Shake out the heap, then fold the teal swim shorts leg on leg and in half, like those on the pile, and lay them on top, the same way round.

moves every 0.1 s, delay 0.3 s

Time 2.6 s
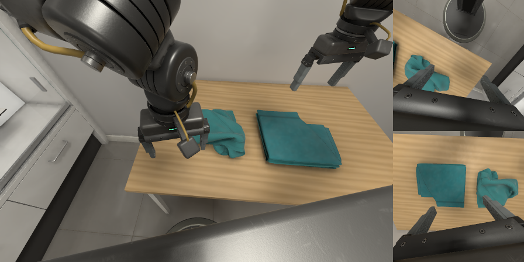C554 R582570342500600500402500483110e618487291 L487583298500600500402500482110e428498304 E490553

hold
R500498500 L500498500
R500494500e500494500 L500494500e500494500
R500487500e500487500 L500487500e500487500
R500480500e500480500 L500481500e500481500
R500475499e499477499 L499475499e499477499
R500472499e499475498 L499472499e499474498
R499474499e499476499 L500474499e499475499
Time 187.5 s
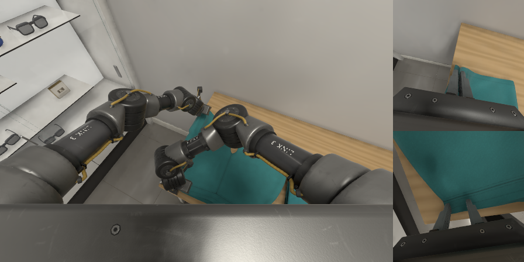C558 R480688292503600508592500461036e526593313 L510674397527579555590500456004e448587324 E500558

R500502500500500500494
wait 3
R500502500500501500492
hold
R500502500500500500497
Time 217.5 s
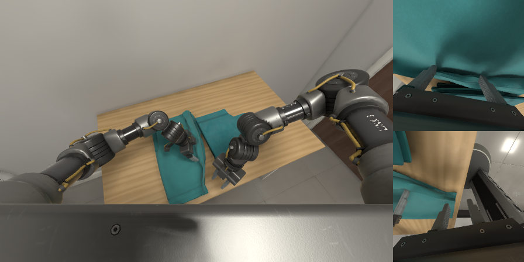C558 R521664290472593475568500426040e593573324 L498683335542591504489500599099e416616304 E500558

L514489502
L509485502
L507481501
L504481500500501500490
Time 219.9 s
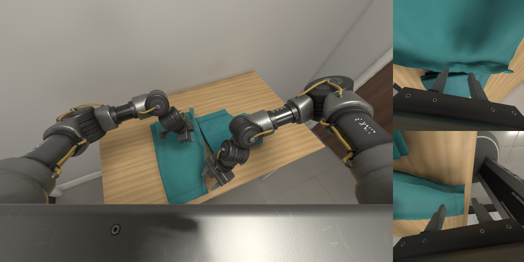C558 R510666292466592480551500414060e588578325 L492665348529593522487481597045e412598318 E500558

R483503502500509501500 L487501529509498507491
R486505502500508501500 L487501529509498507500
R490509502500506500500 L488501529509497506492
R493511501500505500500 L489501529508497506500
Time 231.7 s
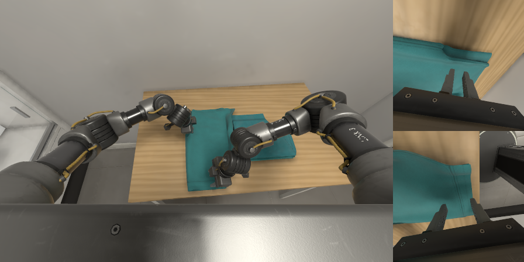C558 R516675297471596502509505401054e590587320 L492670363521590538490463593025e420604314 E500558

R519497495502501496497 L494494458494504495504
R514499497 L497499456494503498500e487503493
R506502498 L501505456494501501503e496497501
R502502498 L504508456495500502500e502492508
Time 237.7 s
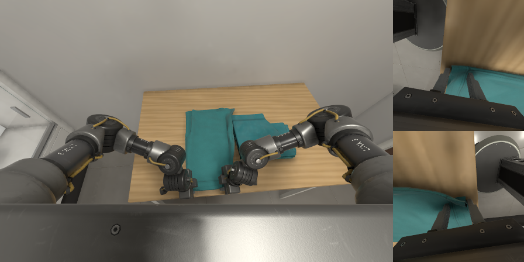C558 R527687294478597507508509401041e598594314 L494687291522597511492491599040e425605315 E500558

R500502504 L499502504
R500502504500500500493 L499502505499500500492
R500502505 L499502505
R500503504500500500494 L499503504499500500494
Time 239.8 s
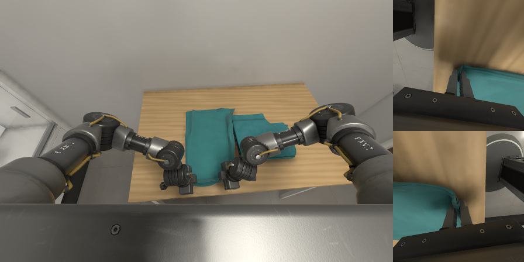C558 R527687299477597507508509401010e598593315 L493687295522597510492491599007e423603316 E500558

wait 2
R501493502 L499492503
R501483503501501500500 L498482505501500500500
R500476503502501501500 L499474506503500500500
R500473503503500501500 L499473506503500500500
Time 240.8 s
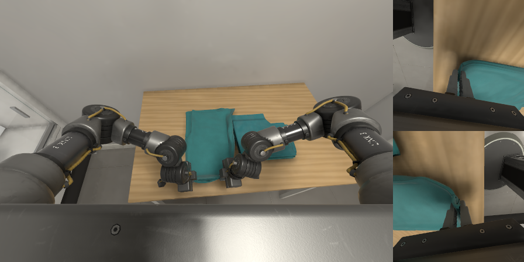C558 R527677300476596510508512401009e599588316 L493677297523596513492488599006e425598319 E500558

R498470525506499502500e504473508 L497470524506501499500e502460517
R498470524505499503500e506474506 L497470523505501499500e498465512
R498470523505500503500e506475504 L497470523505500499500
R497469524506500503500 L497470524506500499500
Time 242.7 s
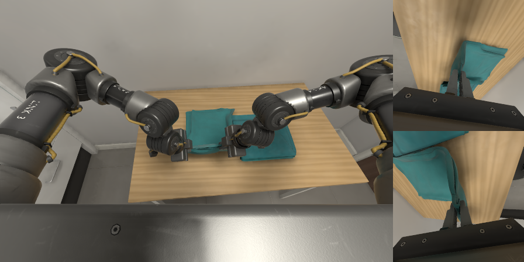C558 R525647323467591527507531405009e604562322 L491647321528591531492470595006e423563332 E500558

R496466532509499502500 L496466532510501499500
R496466532509499503500 L496466532510501499500
R496467532509499503500e507480497 L496466533510500499500
R495466532510499502500e504482498 L496467532510500500500
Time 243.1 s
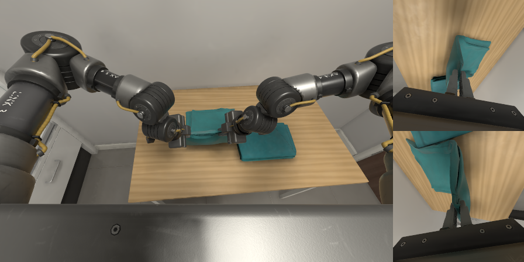C558 R523634335465586537508542409009e605555323 L490634333529586542493458591006e420554332 E500558

R495466532510499502500e503483499 L496466533510501500500
R495467532510500502500e503485497 L495467532510501499500
R492468531510500503500 L492468531510501499500
R489469531510499502500 L489469531510501499500
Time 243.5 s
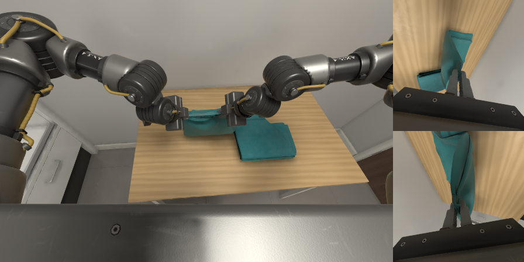C558 R521621348462580546508553415009e607547322 L488621346530580552493447584006e414546332 E500558

R486471530510499502500 L486471530510501500500
R486471531511499502500 L485471531511500500500
R486471530511499502500 L486471531511500500500e477493490
R487471530511499502500 L486471530511501500500e477494490
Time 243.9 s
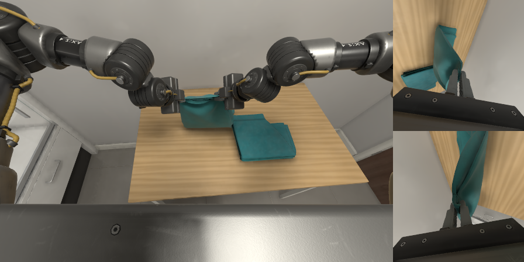C558 R518609361459572556507563423009e607542322 L485609358532572562494436577006e407540329 E500558

R487470530511499502500 L486471530511501500500
R486472528510499502500 L485473528510501500500
R482479518 L481479518507501499500
R477487506503500501500e479491508 L477487506
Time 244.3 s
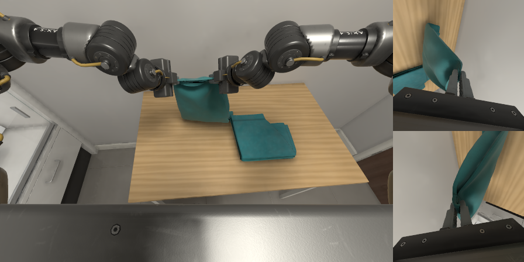C558 R513599371457564564506572431009e605540323 L480599369532564570495427569006e398538326 E500558

R474492498 L474492498501500500500
R474493496 L473493496
R475493496 L474493496
R477493497 L477494497
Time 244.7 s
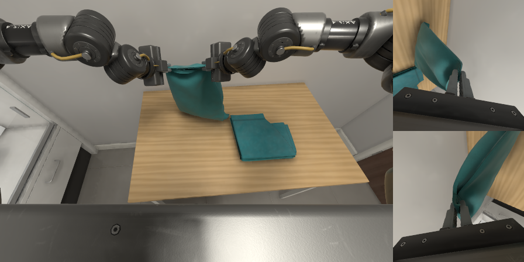C558 R505590379455557569505578438009e599538324 L472590376533557575495421562006e388538321 E500558

R485495498 L485496499
hold
hold
hold
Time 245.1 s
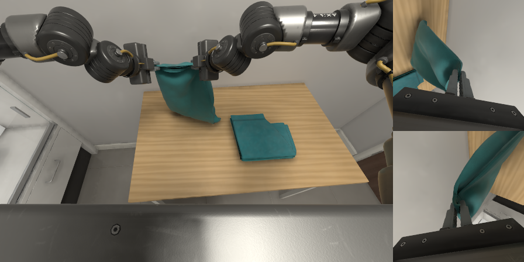C558 R495588378455557569505578438009e589535328 L463588376533557575495421561006e379538316 E500558

L501499499
hold
hold
hold
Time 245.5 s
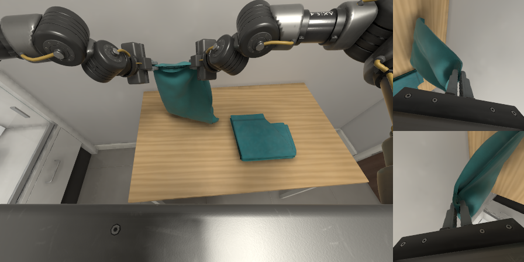C558 R495588378456557569505578438009e587534328 L462588376533557575495421562006e377538314 E500558

hold
hold
hold
hold
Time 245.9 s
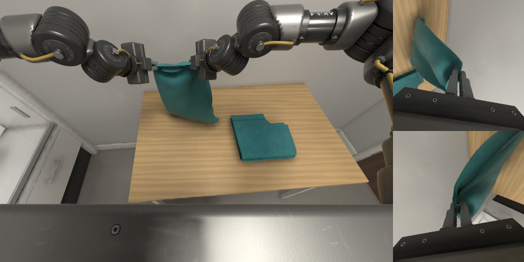C558 R495588378456557569505578438009e588534328 L462587376533557575495421562006e377538314 E500558

hold
hold
hold
hold
R503506489498500500500 L502506489498500500500
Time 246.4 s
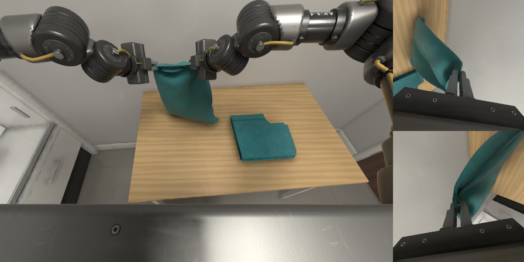C558 R495588378456557569505578438009e588535328 L462587376533557575495421562006e377538314 E500558

R504512478496500500500 L503513478496500499500e502496501
R505516471495500500500 L504516471494500499500e504497503
R505516471494500499500 L504516470494500499500e505495503
R505517471494500499500 L504517470494500500500e506499504
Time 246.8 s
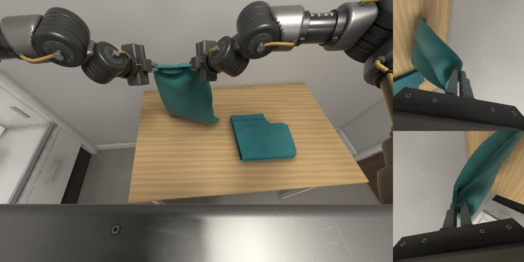C558 R495588377456558568505578437009e588535328 L462588374533558575495422562006e377538314 E500558

R505517472494500499500 L504517471494500500500e508497505
R505516472494500500500 L504517472493500500500
R505516472494500500500 L504517472493500500500
R505519471493500499500e496501501 L504519471494500500500
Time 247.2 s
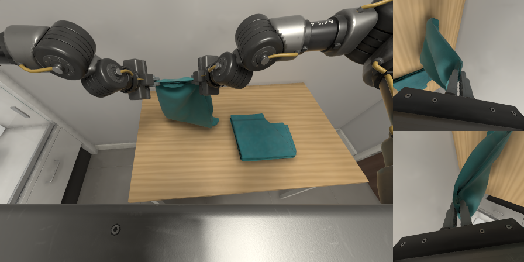C558 R496595366456563564505573432009e588536329 L464595363534563570494427568006e379537316 E500558

R504521471493500499500e493501502 L504521471494500500500
R504522472494500499500 L503522472494500500500
R504522472494500499500 L503522472493500500500
R504522472494500499500 L503523472493499500500
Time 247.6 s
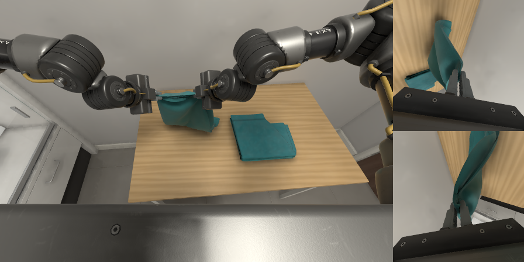C558 R498602355456568558505567426009e587537329 L465602352534569564494433574006e383536318 E500558

R504522473494500499500 L504522473494499500500
R504519477495500499500 L504519476495500500500e518500509
R503516480496500499500 L504517479495501500500e523474507
R502513482496500499500 L503515481495501500500e537445505
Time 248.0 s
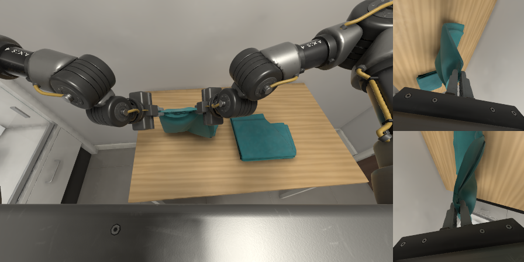C558 R500611344457574552506560420009e584539330 L467611341534574558494440580006e389538322 E500558

R503513483496500499500 L502513482496500500500e554430503
R504513483496500500500 L501511485496499500500e555445501
R503512483497500500500 L501509490e539468500
R502510485497500500500 L500505495498500500500e517489500
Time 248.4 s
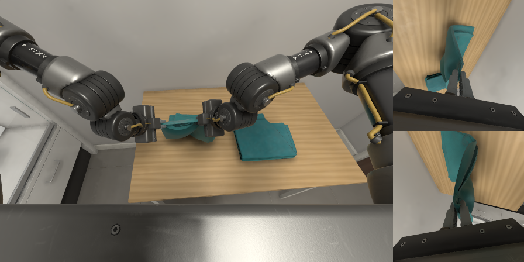C558 R501619335458578547507554416009e581542331 L469619331534578553494446584006e399529325 E500558

R500507491
R499502497
hold
hold
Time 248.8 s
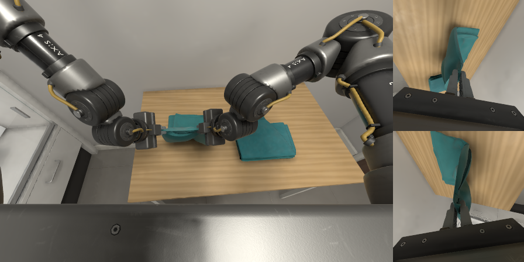C558 R501623329458580544507551414009e578545331 L468622328533579551493448585006e415515326 E500558

hold
L501500500
hold
hold
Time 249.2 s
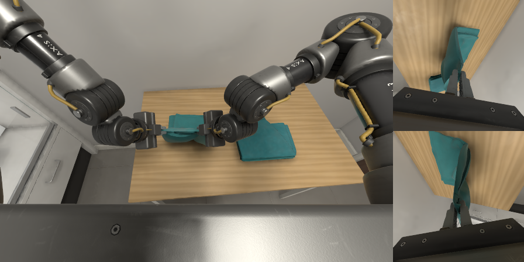C558 R501624328458580544507550414009e579546331 L468622328534579550493449586006e415515325 E500558

hold
hold
hold
hold
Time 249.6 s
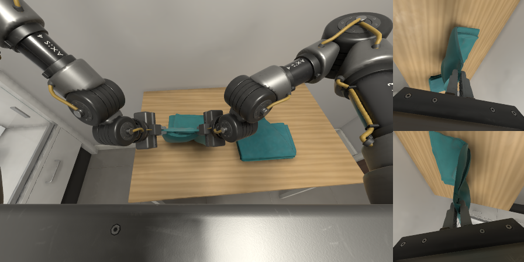C558 R501624328458580544507550414009e579546331 L469622328534579550493449586006e415515325 E500558

hold
R500500502 L499500502
R499502513 L499503511e480511499
R498504525499500499500 L499506522499500500500e463521497
R498506532 L497508529498500500500e455528495
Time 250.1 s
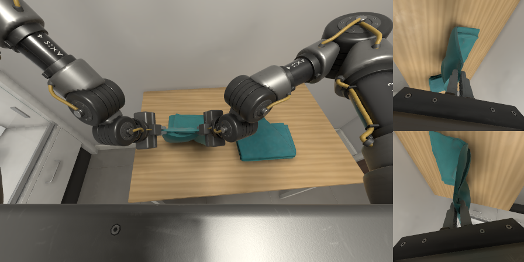C558 R501624329458580544507551414009e579546331 L469622328534579550493449586006e415515326 E500558

R497506535499500500500 L497508531498500500500e460531495
R497506534499500500500 L497509530498500500500e465532495
R498506534499501500500 L498509530e471533495
R498511535499500500500 L498512532499500500500e475536495
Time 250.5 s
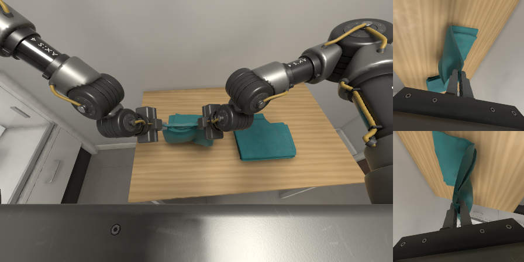C558 R501625337459581543507550413009e583549331 L468624335534580549493450586006e404522325 E500558

R498517537499500500500 L497517535498500501500e482538497
R498521539499500499500 L497521538
R498521539499501499500 L497522539498499500500
R498521538498501499500e490510502 L498521538499499500500
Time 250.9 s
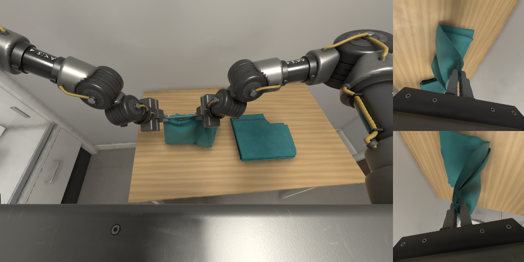C558 R500628350460582542507548413009e587553330 L467628347534581548494452587006e392535323 E500558

R498521536 L498520537499499500500
R498522533499500499500 L499521533499500501500
R499523529499501499500e491509500 L499522529498500501500e515513507
R499525528499501499500e481513501 L499524528498499501500e518514508
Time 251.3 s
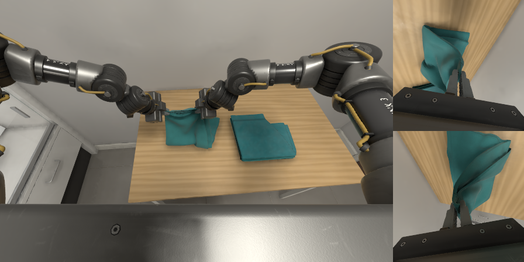C558 R499636365461583540507546411009e585559329 L466637362532583545493454589006e390545323 E500558

R499525527499501498500 L499525527499499501500e518516507
R498526527499501498500 L499525527499499502500
R498523525499501498500 L499523525
R499516517 L499514517499499501500
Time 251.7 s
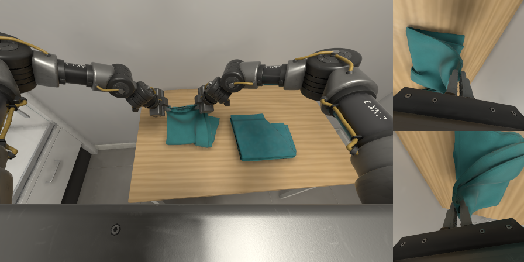C558 R499646378462584539507544410009e579564330 L466646375531585543493457590006e396551326 E500558

L499506507
R500500500500500500500
hold
hold
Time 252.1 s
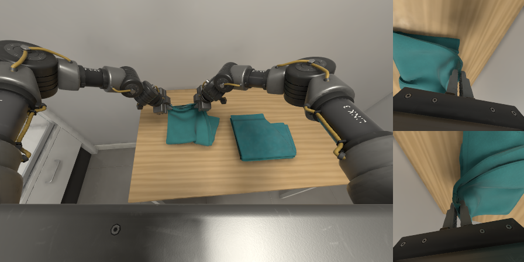C558 R498654387465586537507542410009e570569330 L465655384529586542493458590006e402558328 E500558

L500500500
hold
R500501501
hold
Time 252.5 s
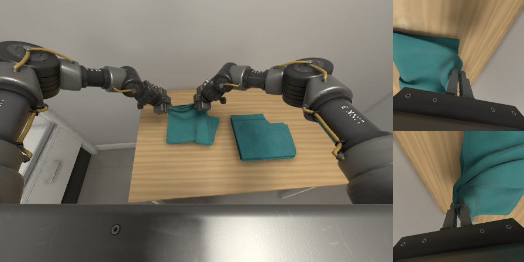C558 R498654387465586537507542410009e570569330 L465655385529586542493458590006e403558328 E500558

hold
hold
hold
hold
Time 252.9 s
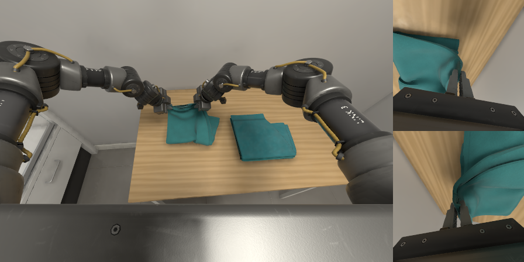C558 R498655388465586537507542410009e570569330 L465655385529586542493458590006e403558328 E500558

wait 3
R500499500e502501501 Le499500500
Re502503501 L500499500
R500499500e503503501 Le497502500
R500498500e504503501 Le497502499
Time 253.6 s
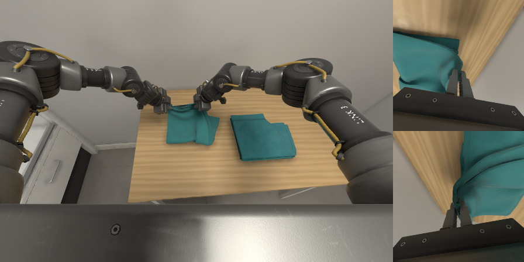C558 R498655387465586537507542410009e570569330 L465655385529586542493458590006e403558328 E500558

Re504505502 Le496505499
Re504505502 Le496504499
R500499500e504506502 Le496505499
Re504507502 Le496505499
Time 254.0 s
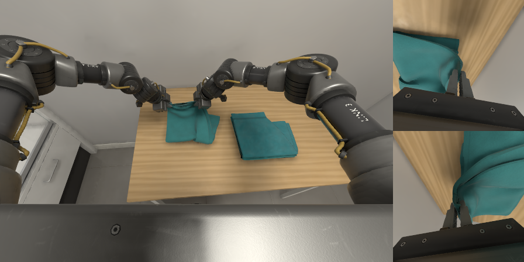C558 R498650387465586537507542410009e571566331 L465650385529586542493458590006e402554328 E500558

Re504508501 Le496506498
Re503507501 Le496505498
Re503506501 Le497505498
Re503508501 L500500499e497507498
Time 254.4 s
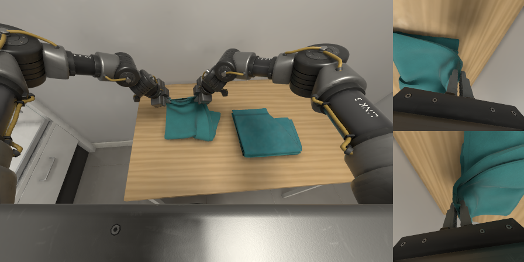C558 R498643387465586537507542410009e572561331 L465643385529586542493458590006e401549328 E500558

Re503508501 Le497507498
Re503507501 Le497506498
Re502506500 Le498506498
Re502506500 Le498506498
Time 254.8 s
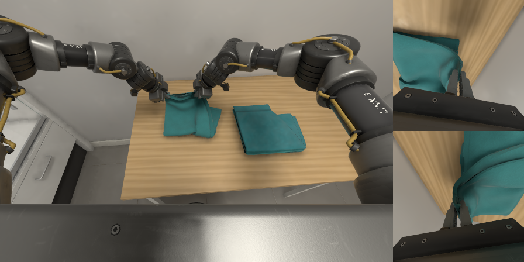C558 R498635387465586537507542410009e573556332 L465635385529586542493458590006e399543327 E500558

Re502506500 Le499506498
R500500500e502507500 L500500500e499506497
Re501507500 Le499507497
Re501506500 L500500500e499506497
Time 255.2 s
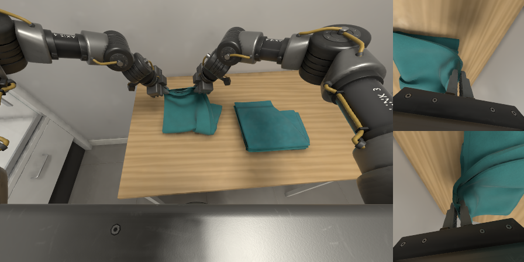C558 R498626387465586537507542410009e574550332 L465626385529586542493458590006e398538326 E500558

hold
R500500500
Re501502500 Le499501499
hold
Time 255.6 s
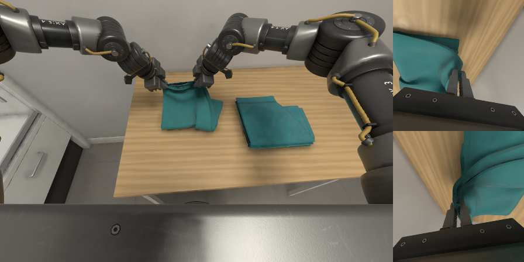C558 R498619387465586537507542410009e575545332 L465619385529586542493458590006e398532325 E500558

hold
hold
hold
hold
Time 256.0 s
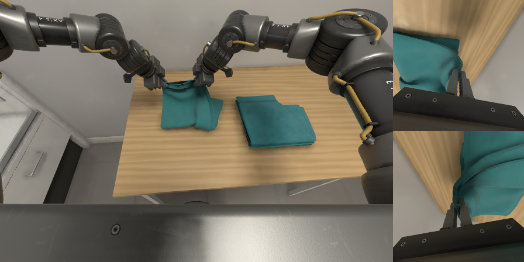C558 R498617388465586537507542410009e575545332 L465617385529586542493458590006e398531325 E500558

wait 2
R499508506499500500500 L500509506499500500500
R499516512498500499500 L499517512498500501500
R499522516498501498500 L498522517498499501500
R499522517498501498500 L498522518498499501500
R498521516498501499500 L499522516497499501500
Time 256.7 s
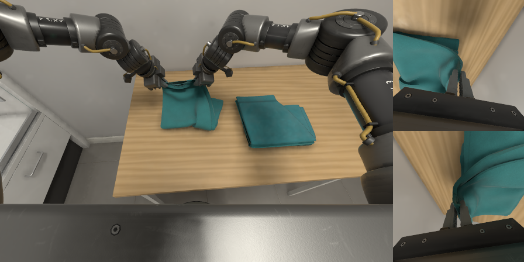C558 R498617388465586537507542410009e574545332 L465617385529586542493458590006e398532325 E500558

R498520515498501499500 L499521515
R500520512498501498500 L500520512498499501500
R500519511 L499519511498499502500
R500518510499500498500 L500518510498499502500
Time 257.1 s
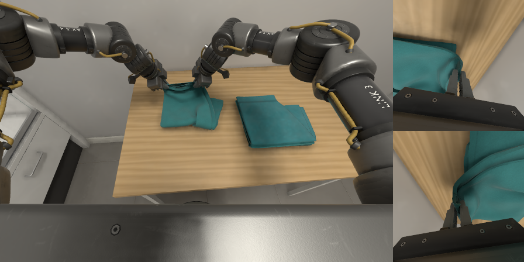C558 R497626394467588534507538408009e566550332 L465627392527588539493461592006e403538328 E500558

R500519509 L500518509
R500519509499501498500 L501519509499500501500e515511505
R500518508499501498500 L500518508498499502500
R500511506 L500511505
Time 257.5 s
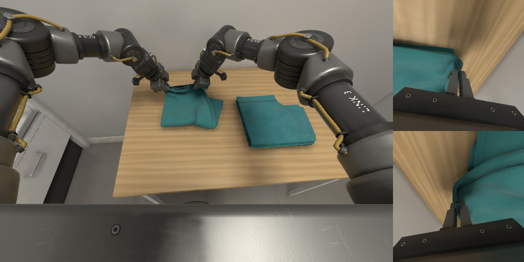C558 R497633399469589532507536407009e558555332 L464633396525589537493464593006e409544330 E500558

R500505502 L500505502
hold
hold
hold
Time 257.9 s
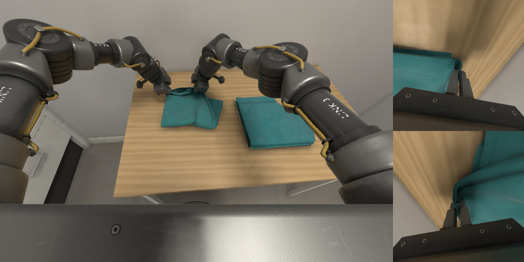C558 R497642402471591531508534406009e549561331 L465642400523591535493466594006e415549332 E500558

hold
R499501500 L497501501501500500500
R498501500501500501500 L494501501502500500500
R497502499502500501500 L492502502503500500500
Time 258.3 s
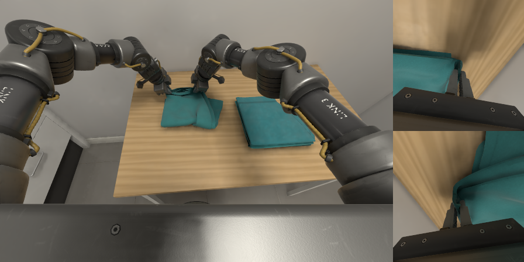C558 R497642402472591531508534406009e549561331 L465642400523591535493466594006e415550332 E500558

R498502500503501500510 L492502503503500500509
R499501502503500500506 L495501505503500500500
R499499506504500500521 L497498507503500500524
R499498508504500501500 L499497508504500500500
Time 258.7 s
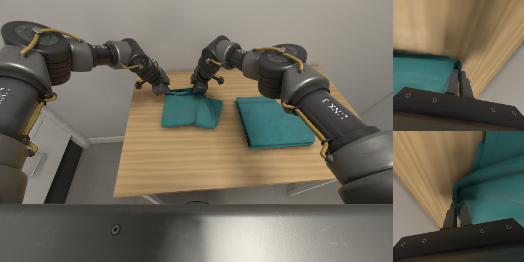C558 R496643402471590533507536407009e550561331 L463643401523590538493463593006e413550332 E500558

R499498508504500501528 L500497508504500500515
R500497508503500500500 L499497507503500500500
R499497508503500500520 L500497508503500500512
R498496508503500500500 L500496508503500500500
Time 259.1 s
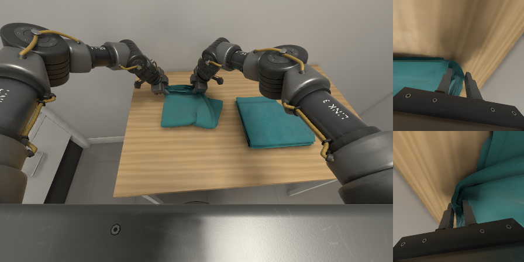C558 R496643405471588537507541409028e551562331 L461642403523588542493459591037e412551331 E500558

R499497507503500500500 L500497508503500500500
R500498506 L499497507503500501500
R501499505503500500500 L499499505503500501500
R500500507504500501500 L500500506504500501500
